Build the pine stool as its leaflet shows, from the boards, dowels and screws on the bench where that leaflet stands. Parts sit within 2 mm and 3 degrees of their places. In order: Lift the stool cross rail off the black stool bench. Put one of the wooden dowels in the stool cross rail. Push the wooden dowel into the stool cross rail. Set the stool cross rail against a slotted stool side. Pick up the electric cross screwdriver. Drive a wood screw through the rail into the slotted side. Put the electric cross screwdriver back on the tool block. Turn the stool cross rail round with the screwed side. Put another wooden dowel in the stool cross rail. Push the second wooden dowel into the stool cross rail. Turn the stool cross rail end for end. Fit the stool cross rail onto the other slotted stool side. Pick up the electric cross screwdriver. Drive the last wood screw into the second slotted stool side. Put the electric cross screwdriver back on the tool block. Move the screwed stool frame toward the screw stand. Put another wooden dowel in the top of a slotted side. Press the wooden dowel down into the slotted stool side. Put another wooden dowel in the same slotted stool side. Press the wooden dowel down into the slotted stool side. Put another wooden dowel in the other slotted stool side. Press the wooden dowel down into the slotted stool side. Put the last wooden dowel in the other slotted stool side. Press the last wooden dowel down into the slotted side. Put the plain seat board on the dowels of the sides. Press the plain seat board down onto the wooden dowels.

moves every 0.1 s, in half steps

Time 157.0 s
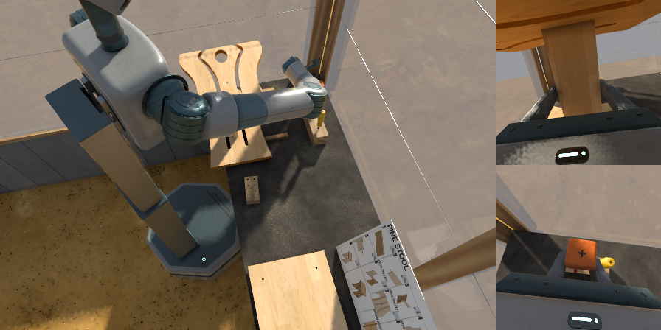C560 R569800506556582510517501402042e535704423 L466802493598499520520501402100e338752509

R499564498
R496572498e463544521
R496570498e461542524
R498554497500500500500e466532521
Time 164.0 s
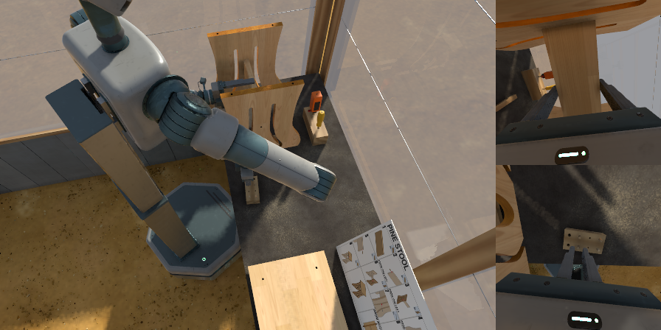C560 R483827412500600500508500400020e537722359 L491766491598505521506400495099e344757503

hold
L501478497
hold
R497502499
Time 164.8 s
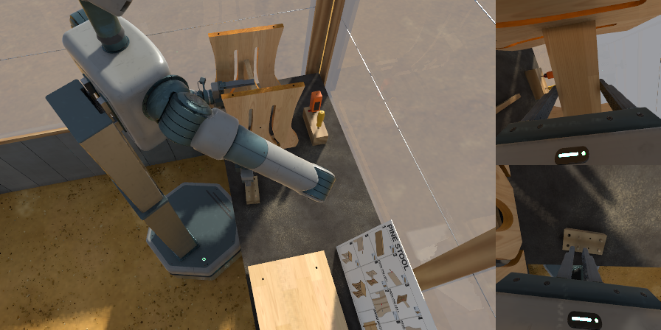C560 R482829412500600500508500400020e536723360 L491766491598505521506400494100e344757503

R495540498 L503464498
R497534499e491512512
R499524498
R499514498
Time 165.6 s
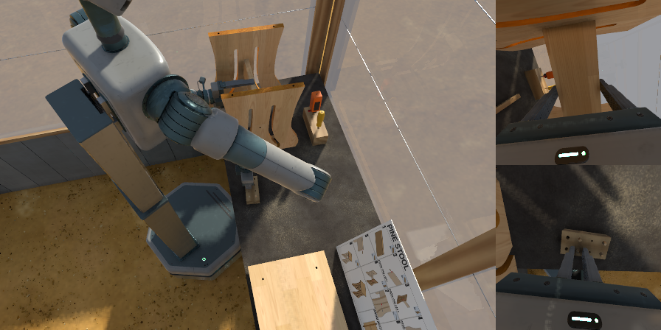C560 R482836412500600500508500400020e534726361 L491765491598502521504400494099e344757503

hold
R497498499500498500480
hold
hold
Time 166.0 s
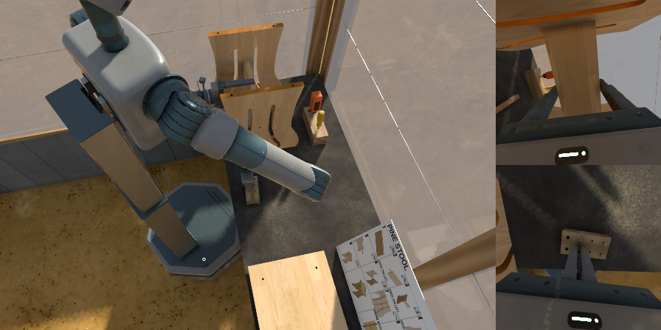C560 R482836412500600500509500400006e534726361 L491764491598500520502400494099e344757502

hold
hold
R497492499
R497486499
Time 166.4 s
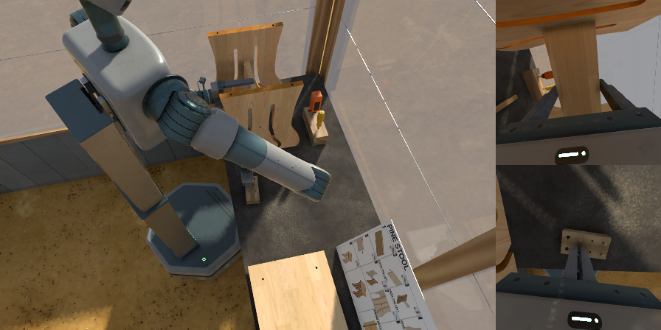C560 R482836413500600500509500400006e534726361 L491763491598498520499400495099e344757501

R500472496
R504460491 L494490497
R513446479 L501464493
R523436464e527450459 L504458491
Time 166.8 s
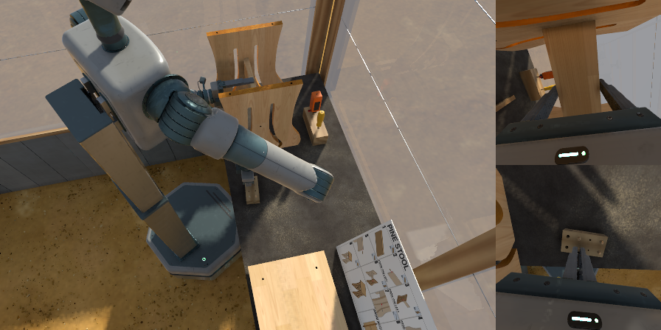C560 R483832412500600500509500400006e536723359 L491764491598501520502400494099e344758501

R537430444e532432438 L498472485
R551426428e532418418 L499462482
R560424420e527406402 L511438475501500481500
R566424414e518398393 L516446468498496485500
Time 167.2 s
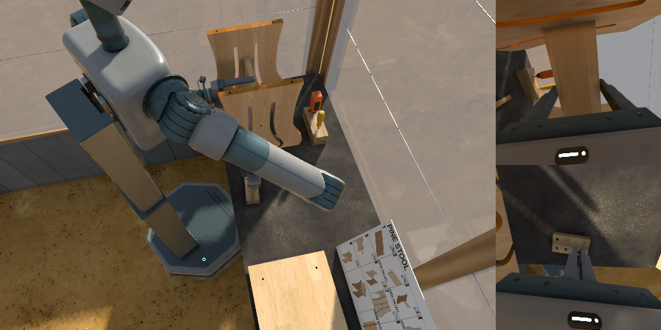C560 R491820402500600500509500400006e541711347 L492759489598496520498400495099e345758501

R572426416e510394391 L517476453498492501500
R580426423e503390395 L525474447499492498500
R587426435e498390402 L538460442500494479500
R595426444e491394411 L540474441498490488500
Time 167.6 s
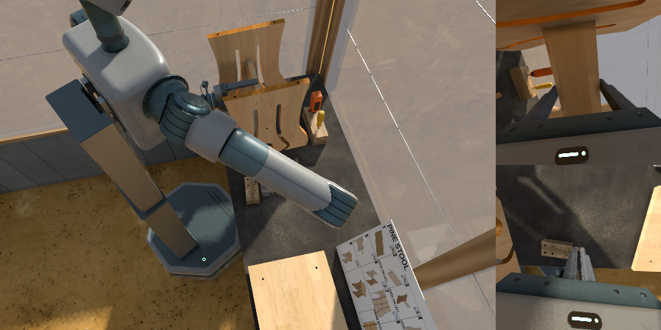C560 R504808389500600500509500400006e542694329 L497756482597494525496400495099e351762493

R601428452e485398417 L534496435497490506500
R605428459 L535484436498490497500
R607428462 L542464440500490479500
R607430462 L539478439499490489500
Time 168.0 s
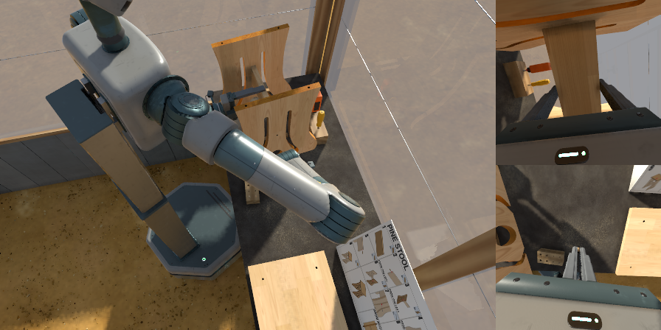C560 R519798383500600500509500400006e538678316 L502757474595497531498400495099e360766480

R599434465 L532494438498492505500
R588440469 L530480444499494494500
R565454477 L525468458
R544466484501502497500 L516484471499498494500
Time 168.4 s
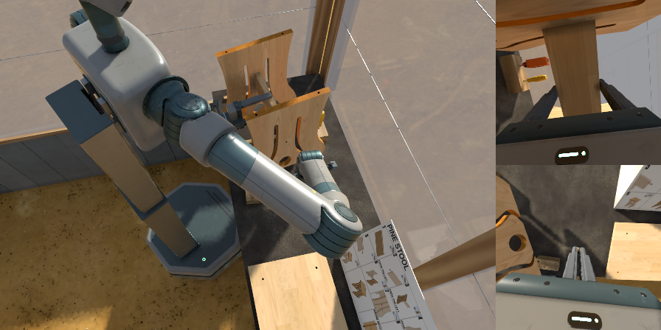C560 R536787376499600500509500400006e533670307 L509756463593495537496400496099e367768469

R523480492 L505494484
L500478491501498490500
hold
hold
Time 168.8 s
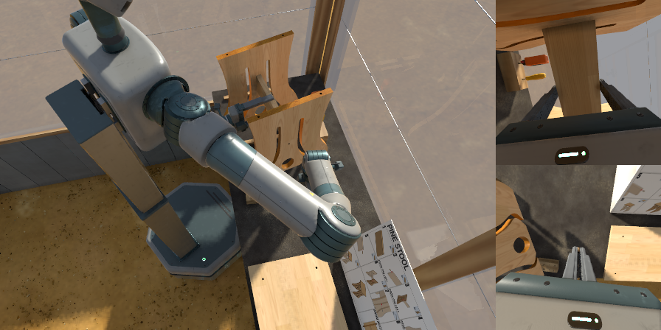C560 R540785375500600501508501400006e532669305 L510757462592495538496400497100e368768467

hold
hold
hold
hold
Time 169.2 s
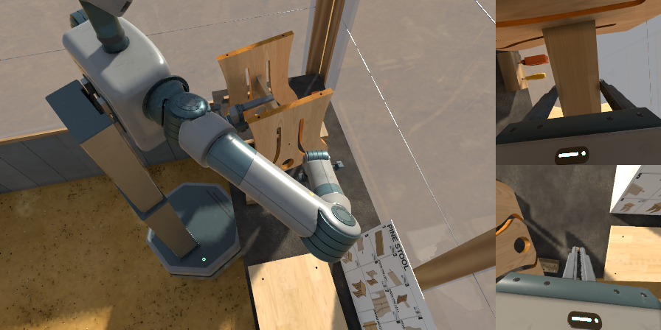C560 R540785375500600501508501400006e532669305 L510757461593496538497400497099e369768467

R494496501
hold
hold
hold
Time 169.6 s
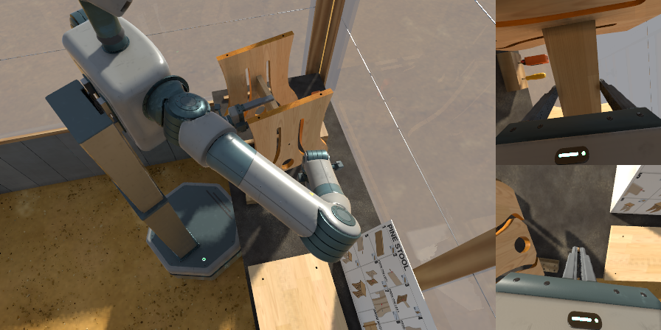C560 R539785375500600501508501400006e532669305 L510757461592495538496400497100e368768466

hold
R496496500
hold
B497497496
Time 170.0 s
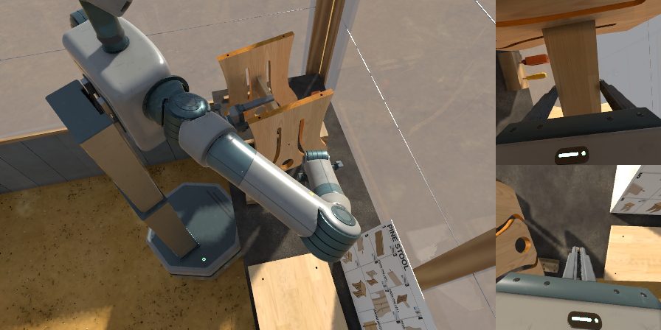C560 R539785375500600501508501400006e532669305 L511758461593499537501400497099e368768466

B488488483
B477477467
B468469456
B465466453
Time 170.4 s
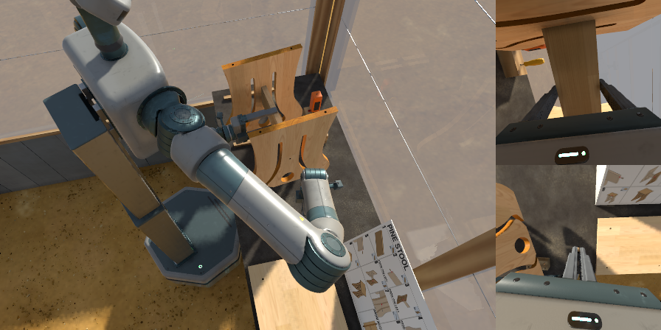C560 R536785359500600499501499400006e521669282 L513758447595498532499400497100e372768456

B469470458
B480480471
B492492488
hold
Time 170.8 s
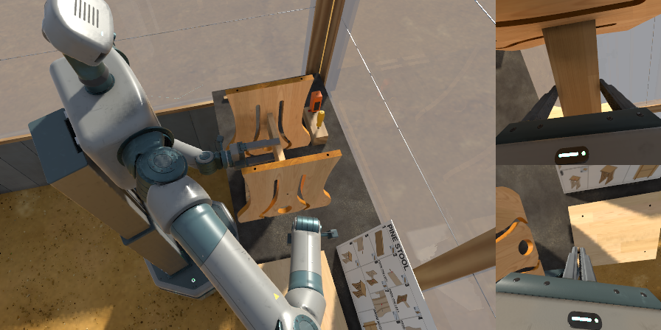C560 R528785324501600502490502400006e509669259 L514758412598502519503400496099e375768446

hold
hold
hold
hold
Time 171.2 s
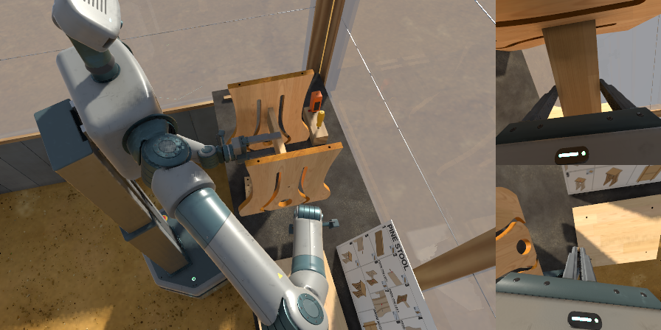C560 R529785329500600500491500400006e509669260 L515759418598503520504400496099e375768446

hold
hold
hold
hold
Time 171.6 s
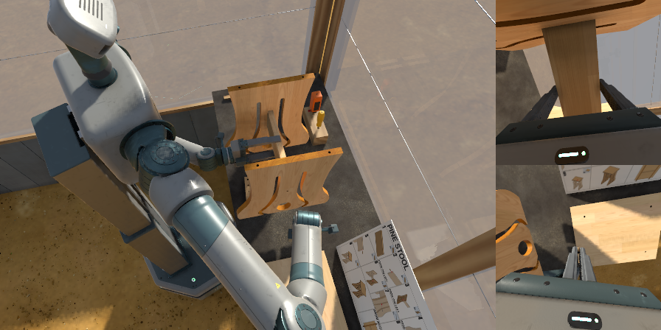C560 R528785326501600501491501400006e509669259 L515759415598502520503400496099e375768446

hold
hold
L494490494
L495484498498500497500
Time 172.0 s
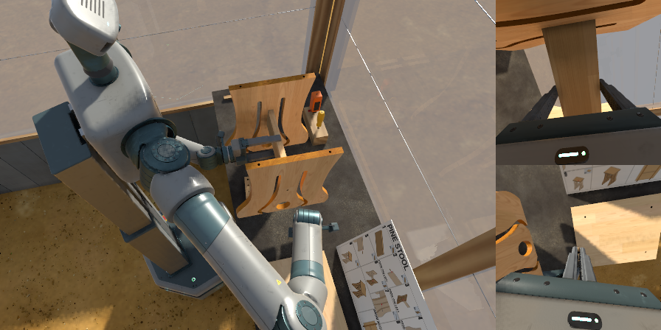C560 R529785327500600500491501400006e509669259 L515759416598503520504400496099e375768446

L503478505
L511494499497500499500
L521504493
L537494488496498489500
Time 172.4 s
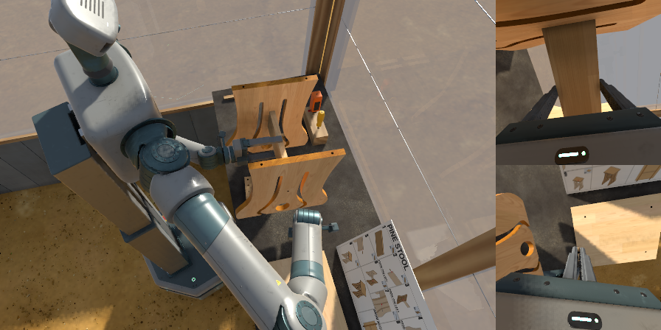C560 R529785327500600500491500400006e509669259 L516760416598505519506400497100e377768445

L557502486
L568524482498502501500
L576528492
L582516502
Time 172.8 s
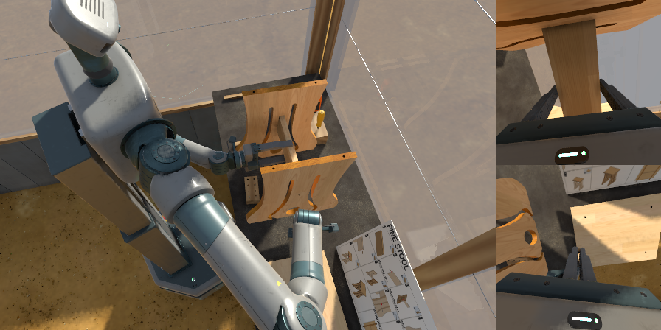C560 R529785327500600501491501400006e509669259 L527764413598502520502400499099e386767442

L584522510
L580532512
L576524517e583484504
L572516517e588480510
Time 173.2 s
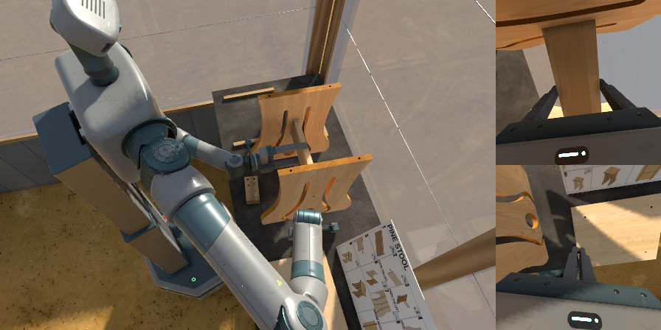C560 R529785327500600500491501400006e509669259 L541771415598500520500400500100e399766441

L567524517499500498500e581480509
L558532518
L544518517
L530508513
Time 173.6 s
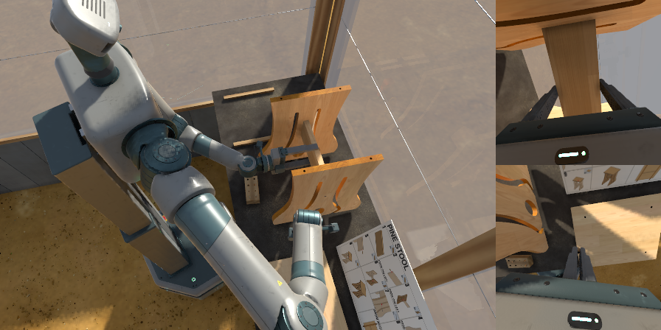C560 R529785327500600501491501400006e509669259 L551778418598499521499400500100e410763443

L518514508
L506516506e525492507
L497502502e529490516
L498506505e529490516
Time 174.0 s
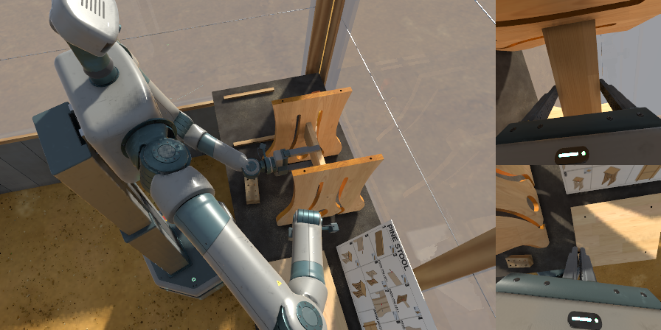C560 R529785327500600501491501400006e509669259 L554782418598499520499400502100e415761444

L499504503e521492509
L497502502e517494509
hold
hold
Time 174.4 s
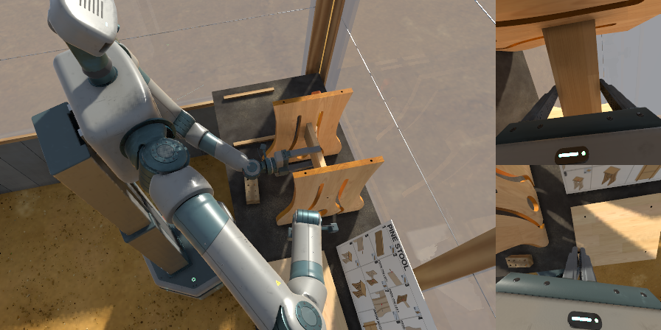C560 R528785327501600501491501400006e509669259 L554783418598500521500400500100e417760445

hold
hold
L498486501496500498500
hold
hold
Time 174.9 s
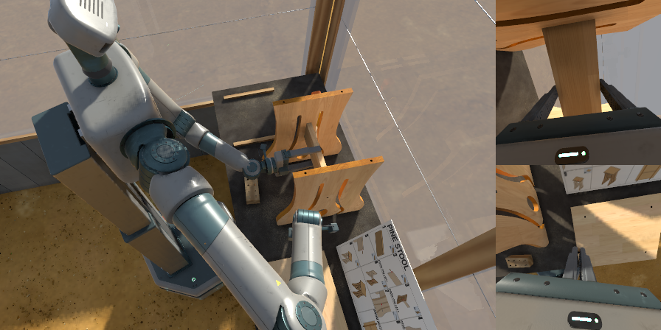C560 R529785327500600501491501400006e509669260 L554783418598500520500400500100e417761445

hold
L496484500
hold
hold
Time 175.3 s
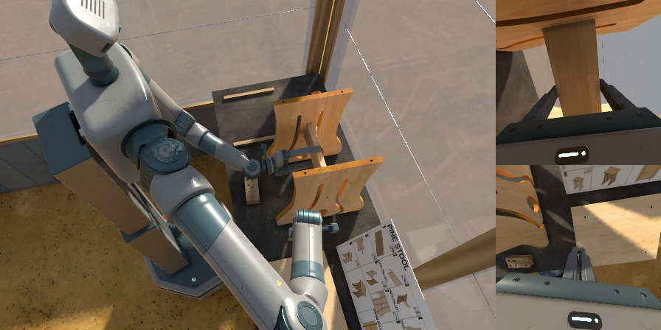C560 R529785327500600501491501400006e509669259 L554783418598500520500400500100e416761445

hold
L496484500
hold
hold
hold
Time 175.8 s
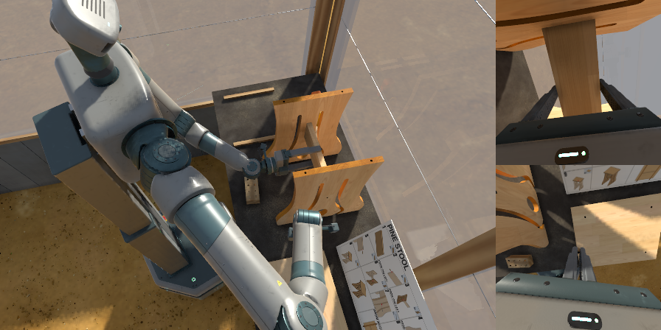C560 R529785327500600501491501400006e509669259 L554783418598500520500400500100e416761445

R497490506499500494500 L495494503498500497528
R502482512499502489500 L495512503502500499500
R516470523498504476500 L491532505504500502500
R533462534499504466500 L491528505
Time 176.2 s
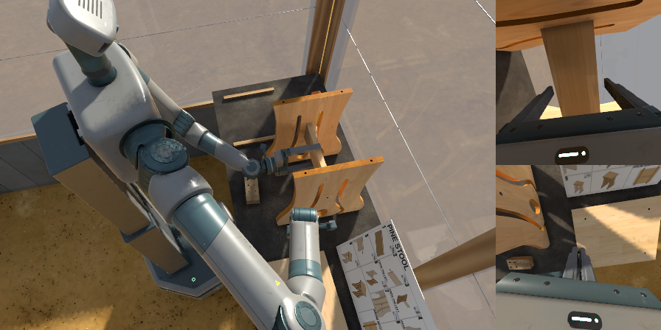C560 R529783329506600500490500401006e509669260 L554783418598499520499400500128e417760445

R558456545499506454500 L484510500
R577452555502508446500 L469504497
R591448563504510442500 L440500491
R595446570508508445500 L417498487
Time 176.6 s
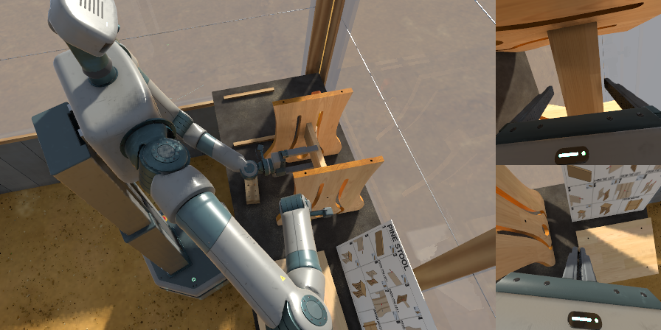C560 R539777335528596499487503401006e513671263 L552785418598500520500400499128e413762446

R591438575513508454500 L397498485498500501500e414526510
R584430579514506464500 L384500485497500502500e403524516
R570418580515506478500 L377504489495500503500
R556408579514506488500e532484532 L372506497494500506500
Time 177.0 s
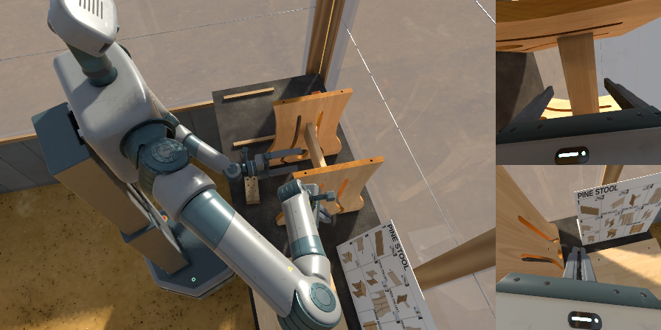C560 R553768347550586503485512402006e519673269 L536785416598501520501400500128e397766448

R537400573513504499500e527470528 L369508505493502508500
R520394569509504508500 L369510516494502510500
R498390561508504518500 L372512529493502513500
R477390557506504527500 L376514540493502516500
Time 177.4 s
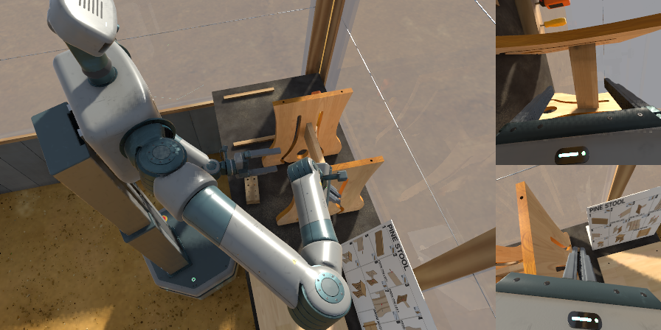C560 R560750360549587508481519404006e523668273 L513787417598509519508400504128e378767453

R451392548503504533500 L383514553493502520500e391486559
R431396541499506539500 L390514565495502524500e401478572
R415402537495506544500 L398516580494502526500e412472584
R404410534494506547500 L410516592495500528500e427466594
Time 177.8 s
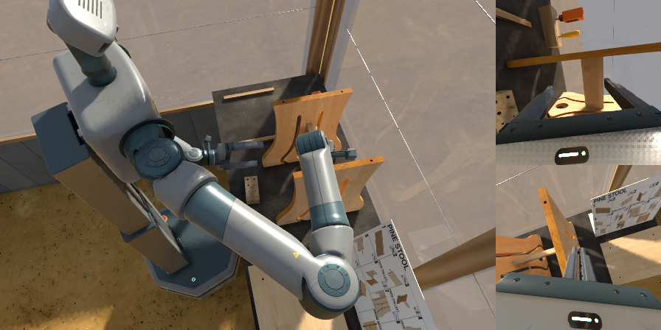C560 R551733367532594507475516405006e527662278 L494790427596522517521402507128e360764464

R404424534492506546500 L422518606495500532500e444462605
R412438531491506544500 L434518611496500534500e463456613
R432458527491504537500 L447518617497500539500
R452476520492504530500 L456518621497500539500
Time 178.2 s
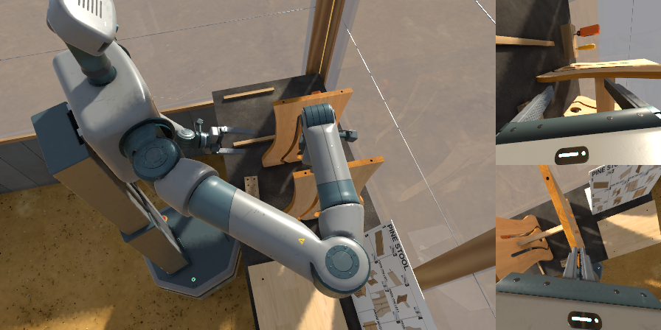C560 R538723372509600503469505405006e532657286 L483793444590540516539408510128e353758482

R471492514 L466516618497498539500
R483500507 L473514607497498536500
R492502502 L482508582498498529500
R496502500501500502500 L487506558500500521500
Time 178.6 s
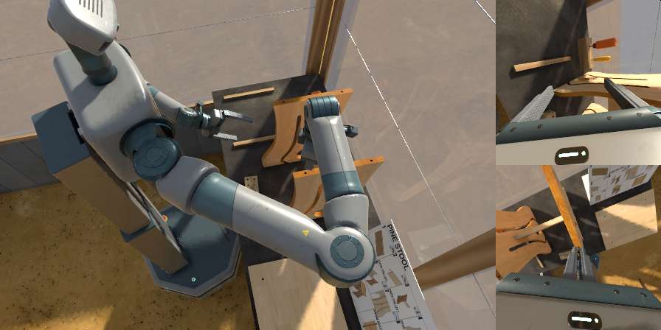C560 R534722374501600500468500405006e534656289 L479796462580557516556418512128e355749499

L491502533500500512500
hold
R497498499
hold
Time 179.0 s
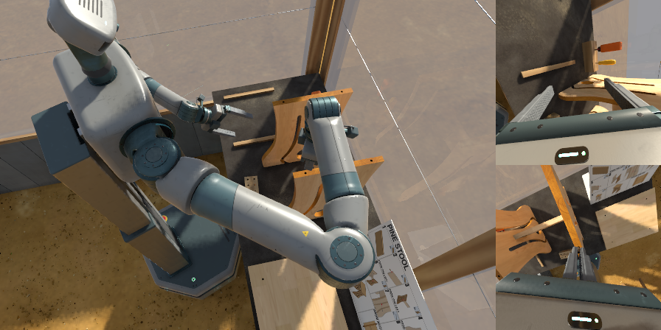C560 R534722374500600501468501405006e534656289 L478796466577562516560421512128e356747503

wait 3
L500500500
R498498501
hold
L498500501
R497498499
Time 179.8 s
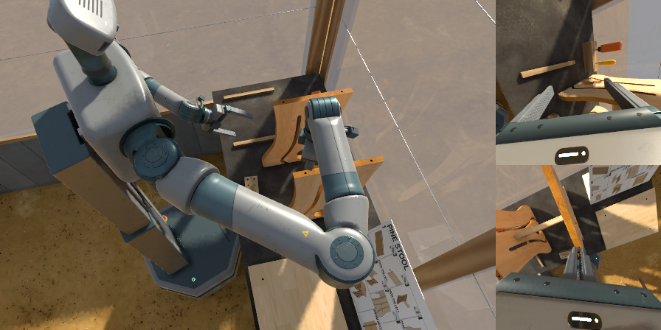C560 R534722374500600501468501405006e534656289 L478797466577562516560421512128e356747503

hold
hold
R496502500
R496506500
R493514499
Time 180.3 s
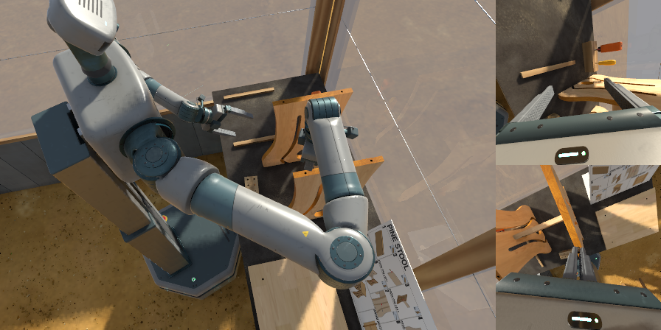C560 R534723374500600501468501405006e534657289 L478797466577562516560421512128e356747503

R491518500498500501500
R488524500
R488526500
R493526499
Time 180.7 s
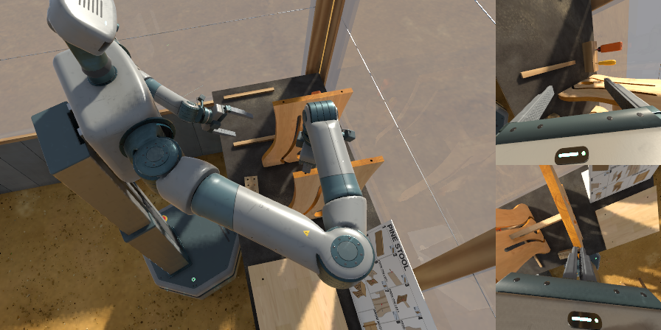C560 R533727374500600500468500405006e534658289 L478797466577562516560421512128e356747503

R496524500
R497522499
R497520499
R497516499499500498500
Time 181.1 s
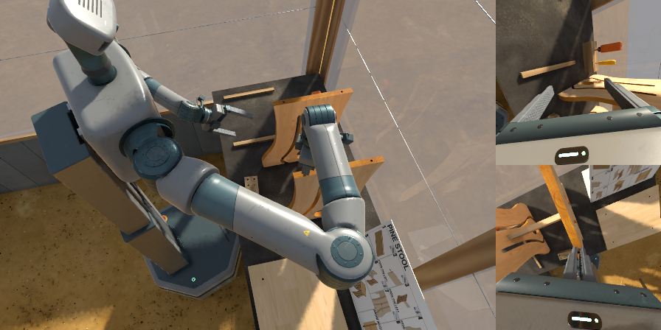C560 R533730374500600500468500405006e534660289 L478797466577561516560421512128e356747503

R497516499
hold
hold
hold
R497504499
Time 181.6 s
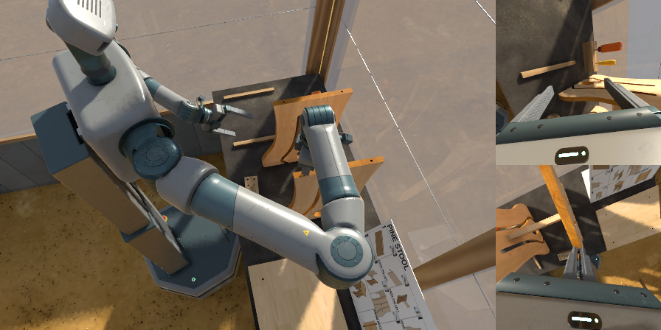C560 R533731374500600500468500405006e534660289 L478797466577561516560421512128e356747503

R497500499500500500513
R497498499
hold
hold
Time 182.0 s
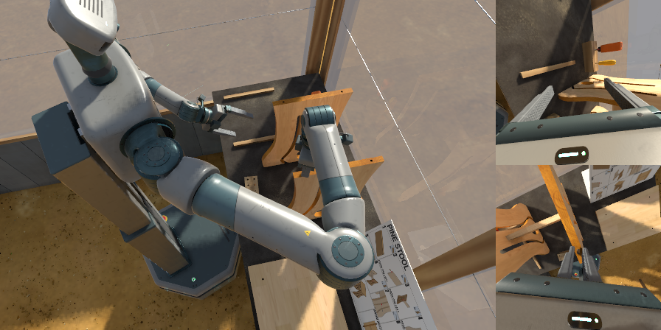C560 R533731374500600500468500405019e534660289 L479797466577562516560421512128e356747503

hold
R497488499
R498482501
R499474507
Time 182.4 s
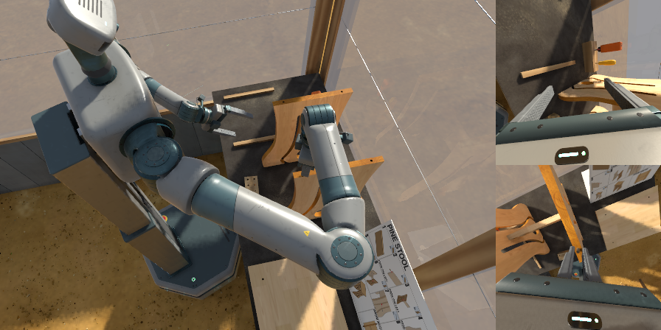C560 R533730374500600500468500405019e534660289 L478797466577562516560421512128e356747503

R502474515
R505484520
R505500520e512494525
R503516514
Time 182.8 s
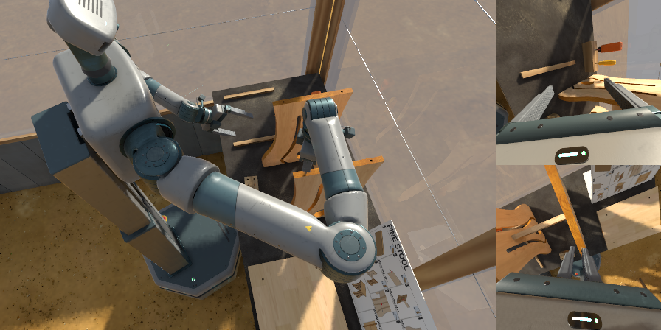C560 R534727376500600500468500405019e536659292 L478797466577562516560421512128e356747503

R499526507
R497530502
R497536499
R497540499
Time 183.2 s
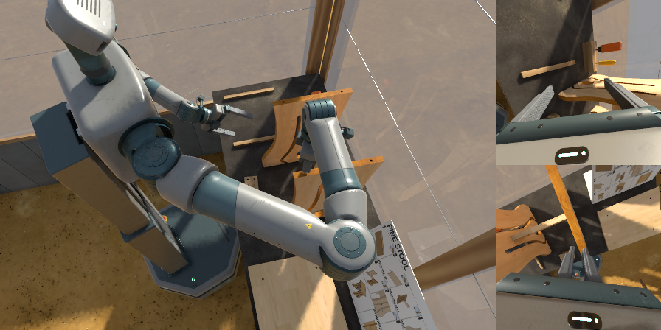C560 R534730377501600499468500405019e536659293 L478797466577561516560421512128e356747503

R497538499
R497534499
hold
hold
